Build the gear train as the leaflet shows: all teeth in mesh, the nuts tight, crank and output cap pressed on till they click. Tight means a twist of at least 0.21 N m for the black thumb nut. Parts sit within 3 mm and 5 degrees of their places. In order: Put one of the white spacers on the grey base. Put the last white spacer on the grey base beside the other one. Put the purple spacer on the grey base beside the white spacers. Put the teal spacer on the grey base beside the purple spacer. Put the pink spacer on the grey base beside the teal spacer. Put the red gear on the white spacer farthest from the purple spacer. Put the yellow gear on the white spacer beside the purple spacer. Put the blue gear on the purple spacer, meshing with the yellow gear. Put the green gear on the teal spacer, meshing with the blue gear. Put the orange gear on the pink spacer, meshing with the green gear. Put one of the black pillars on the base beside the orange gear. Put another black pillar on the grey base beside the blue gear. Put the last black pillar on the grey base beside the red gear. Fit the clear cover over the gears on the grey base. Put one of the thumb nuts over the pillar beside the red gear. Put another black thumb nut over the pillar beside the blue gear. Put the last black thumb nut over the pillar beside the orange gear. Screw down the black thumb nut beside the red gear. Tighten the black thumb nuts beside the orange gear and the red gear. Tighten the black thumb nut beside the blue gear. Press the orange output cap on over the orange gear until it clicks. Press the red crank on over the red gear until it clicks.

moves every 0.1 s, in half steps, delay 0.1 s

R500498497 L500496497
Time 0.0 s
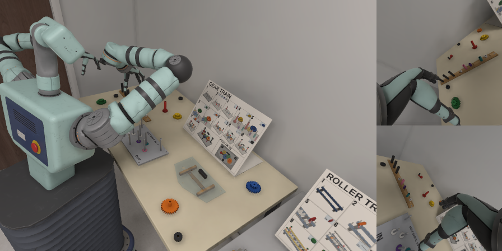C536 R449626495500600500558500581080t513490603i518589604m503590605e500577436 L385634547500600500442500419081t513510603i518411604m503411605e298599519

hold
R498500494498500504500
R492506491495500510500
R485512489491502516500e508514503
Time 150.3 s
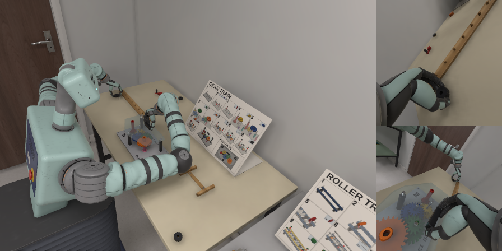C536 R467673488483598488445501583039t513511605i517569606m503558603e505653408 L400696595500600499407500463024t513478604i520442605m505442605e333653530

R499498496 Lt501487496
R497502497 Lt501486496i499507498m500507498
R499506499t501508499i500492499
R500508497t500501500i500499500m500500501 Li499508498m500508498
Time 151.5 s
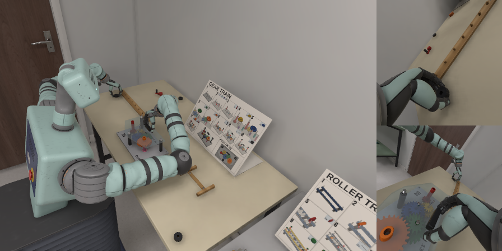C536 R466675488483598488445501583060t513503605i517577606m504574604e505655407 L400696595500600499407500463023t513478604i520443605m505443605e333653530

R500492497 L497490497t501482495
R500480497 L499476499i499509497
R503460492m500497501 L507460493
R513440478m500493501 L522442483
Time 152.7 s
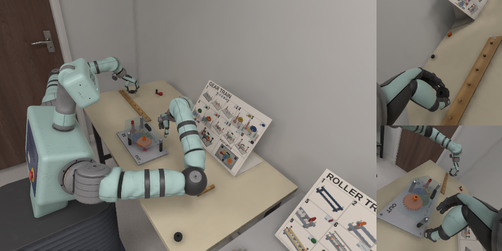C536 R490661458488599495465501594049t513509605i517570606m504571606e516646373 L433678577499600500404499471022t512478604i520444605m505443605e347642537

R559490416500516494500t500511499i500492499m500495499 L557478420500506500500
R560490414500518494500t500502500i500499500m500499500 L547480411500506500500
R560490414500518494500t500498500e484494413 L536480404499506499500
R559490416500518494500m500501500e479494419 L526480402499506499500
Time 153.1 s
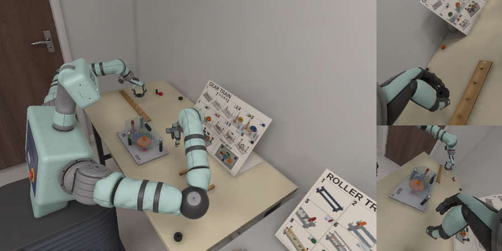C536 R503659440492600497478501598042t513513604i517568606m504569605e514644352 L445674558499600500403499475022t512478604i520444605m505443605e351641539

R559492416500518494500 L520482402499506499500
R559492416500516494500 L516484400
R560492417499516493500 L513484400499504499500
R557492420499518493500 L514484402499506499500
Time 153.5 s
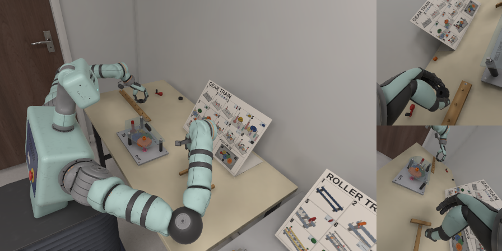C536 R517658422496600499491501600046t513510604i517569606m504569605e507640333 L449671536500600500402500478022t512478604i520444605m505443605e354639539

R550494429500516494500 L516484403497506500500
R536494447500510497500 L514484405499506501500
R525494465499508499500 L512490420
R514496480 L509502444497502500500
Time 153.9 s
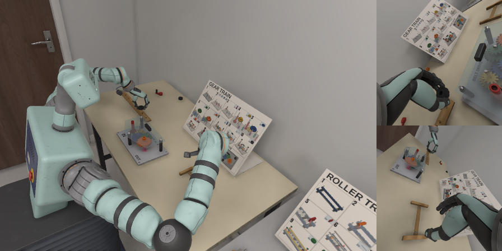C536 R526657410499600500501500600046t513510604i517569606m504569605e500635324 L453668516499600500402500481022t512478604i520444605m505443605e364641542

R505496488499502499500 L503510468497502500500
L499510487
R497496497 L497508497
L497504500
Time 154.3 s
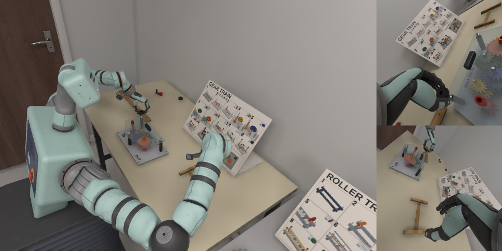C536 R528657409499600499501501600046t513510604i517569606m504569605e499634323 L454671511499600499402499482022t512478604i520444605m505443605e367643542

hold
L499498499
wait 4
R497498500 L497496503
R496498501 L497498503
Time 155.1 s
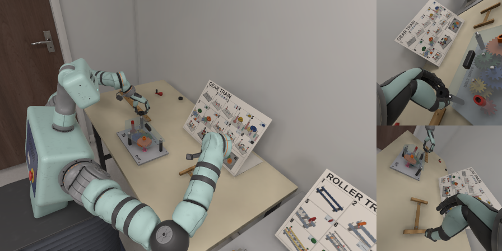C536 R528657409499600499501501600046t513510604i517569606m504569605e499635323 L454671511499600499402499482022t512478604i520444605m505443605e366643542

hold
hold
hold
L496500498501500499500
L497504497504502499500
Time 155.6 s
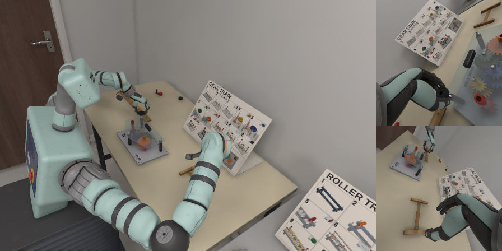C536 R527657409499600499501501600046t513510604i517569606m504569605e500635323 L454672512500600499402499482022t512478604i520444605m505443605e366643542

L497508497
L497508500500500500500
L497506500
L499504499
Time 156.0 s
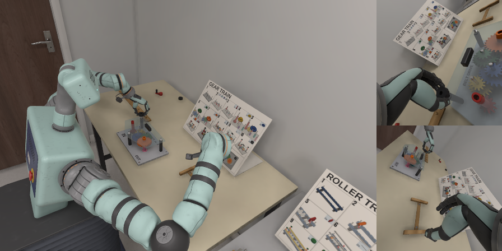C536 R527657409499600499501501600046t513510604i517569606m504569605e499635323 L454674512500600501401500483022t512478604i520444605m505443605e366644542

L499506499
hold
L497498503
L497498503499508499500e499516499
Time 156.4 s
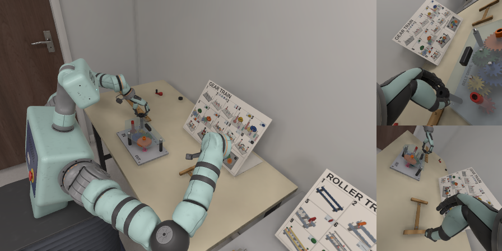C536 R527657409499600499501501600046t513510604i517569606m504569605e500635323 L454675511500600501401500483022t512478604i520444605m505443605e366644542

L497500503497546500500
L497500503499586501500
L497500503500604500500
L497500503501608499500t500486496i498507498m500507497e541548498
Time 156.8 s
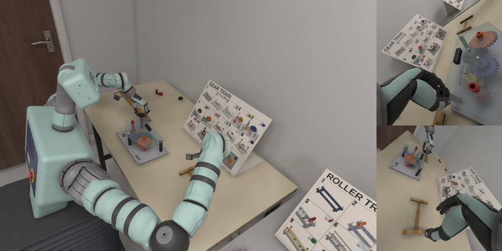C536 R527657409499600499501501600046t513510604i517569606m504569605e500635323 L454675511499600500404499527022t513478604i520443605m505443605e365651542

L499500501499610499500t500496499i499503499m500503499
L499498501499604499500t500501500i501500500m500499500
L497498500500564500500t500502500i501499500
L499498499500522500500t499502500i500499500m500498500
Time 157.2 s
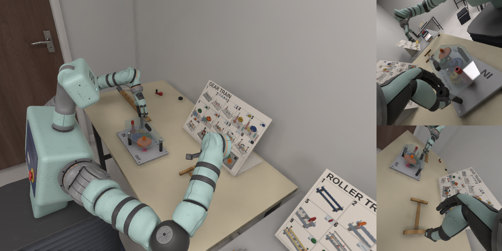C536 R527657409499600499501501600046t513510604i517569606m504569605e500635323 L454675512500600499450501586025t514479604i521441605m504442605e377656541

Lt499503500i500498500m500498500
Lm500498500
L497494500i500499500
L497484500
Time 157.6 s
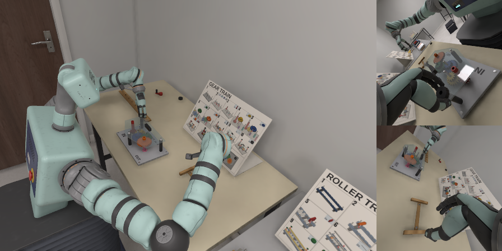C536 R527657409499600499501501600046t513510604i517569606m504569605e499634323 L454675512500600499454501589030t513481604i521440605m504440605e377656541

L497472500m501500500
L499462499
L499458499
L497468500
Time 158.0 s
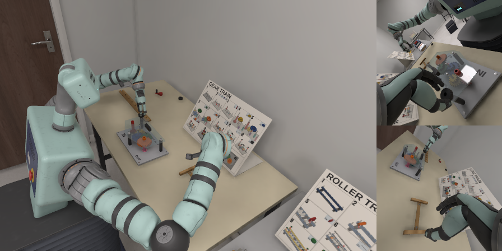C536 R527657409499600499501501600046t513510604i517569606m504569605e499634323 L454668512500600499453501589030t513482604i521440605m505439605e379651542

L497482500i499499500
L497490500
hold
hold
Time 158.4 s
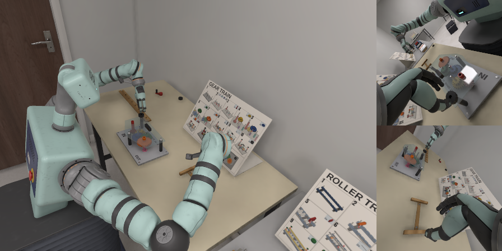C536 R527657409499600499501501600046t513510604i517569606m504569605e499634323 L453665512500600499453501588030t513482604i520439605m505439605e379650542

hold
B500501497
B500503489
B499506477
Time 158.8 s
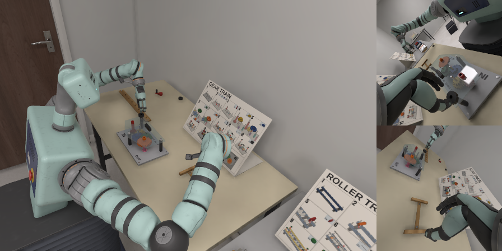C536 R527657407499600499503501600046t513510604i517569606m504569605e498634322 L455665511500600499455501589031t513482604i520439605m505439605e381650542

B499509465
B500512454
B500515445
B499517437
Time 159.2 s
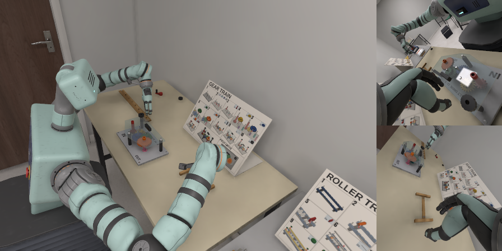C536 R524657391499600499517501599046t513510604i517569606m504569605e483634311 L466665504500600499467501595031t513482604i520439605m505439605e397650546

B499519431
B499520427
B499520425
B500520426
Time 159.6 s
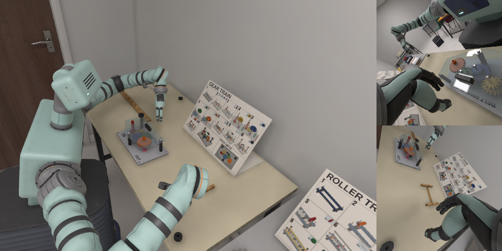C536 R513657367499600500538501592046t513510604i517569606m504569605e455634298 L482665490500600499489501599031t513482604i520439605m505439605e424650546

B500519429
R500498500 B499518433
B499516440
B500514449
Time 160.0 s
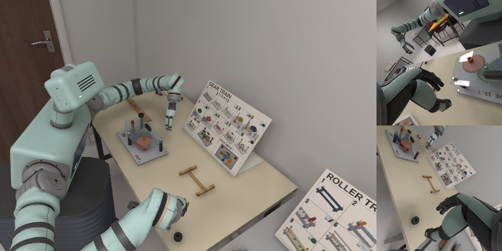C536 R501657350499600500555501584046t513510604i517569606m504569605e434635293 L493665476500600499508501600031t513482604i520439605m505439605e444650542

B500511459
L500498500 B499508469
B499505481
hold
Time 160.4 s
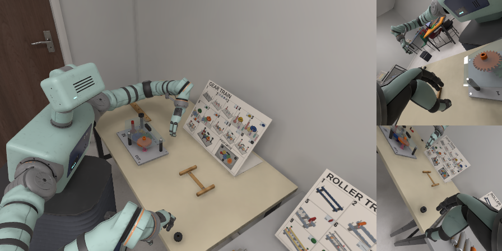C536 R491657339499600500564501577046t513510604i517569606m504569605e415635291 L499665466500600499520501598031t513482604i520439605m505439605e460650536

hold
hold
hold
hold
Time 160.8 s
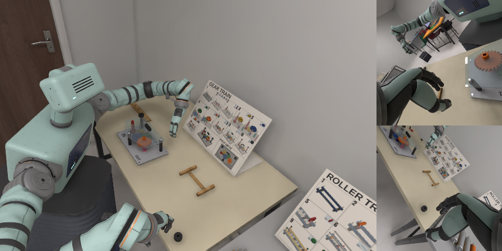C536 R491657339499600500564501576046t513510604i517569606m504569605e415635291 L499665466500600499520501598031t513482604i520439605m505439605e460650536

hold
L498498513500494500500t499504500i500497500m500496500
L500500527500488500500t499505500i500496500m500495500
L500504545500480500500
L501506561500472500500t500503500
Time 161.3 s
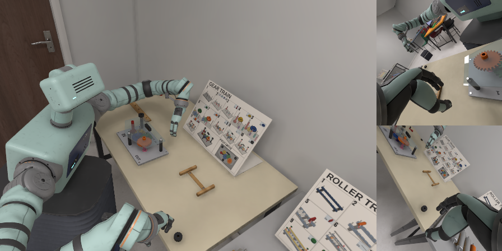C536 R491657339499600500564501576046t513510604i517569606m504569605e415635291 L499666470500600499513501599037t513485604i520436605m505436605e455649541

L500508572500468500500
L502508578501466499500
L502508578501464499500
L501508577500464500500
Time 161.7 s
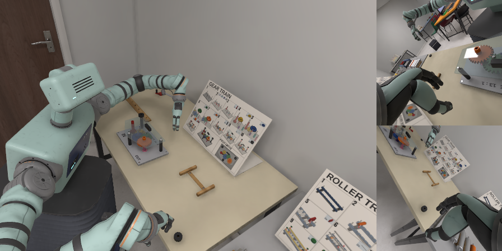C536 R491657339499600500564501576046t513510604i517569606m504569605e415635291 L500668486500600499488501599040t513487604i520435605m505434605e440644550

L501510577501464501500e439474525
L502510578501464501500e445478519
Re504502499 L501510579501464501500e449488515
Re507504499 L500510578503464500500e458508513
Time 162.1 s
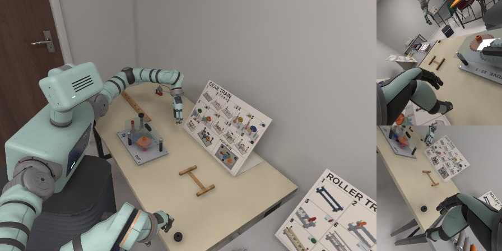C536 R491657339499600500564501577046t513510604i517569606m504569605e415634291 L501670503500600499461501592040t513487604i520435605m505434605e426639555

L501510577501464499500e464524513
L501508577500464500500
L500508578501464501500
L500508578501464501500
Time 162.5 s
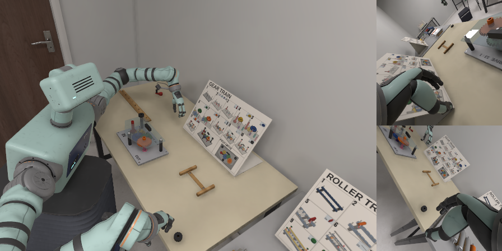C536 R491657339499600500564501576046t513510604i517569606m504569605e415634291 L501673521500600499437501577040t513487604i520435605m505434605e418645557

L501510577501464501500
L501510577503464500500
L502510578503464500500
L501510577500464500500
